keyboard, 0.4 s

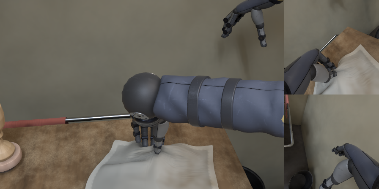R 280 380 876, 0 100 0, -76 0 65, 96, tips 15 -12 123, 21 106 124, 4 106 125, -13 107 122, -28 104 102. L 19 475 533, 0 100 0, -9 0 -100, 0, tips 15 -38 125, 21 -53 126, 5 -52 126, -13 -47 122, -28 -48 109. Camera 1302, -2 54 84, 100 3 0

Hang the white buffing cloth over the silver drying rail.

L> a10 r35 w29
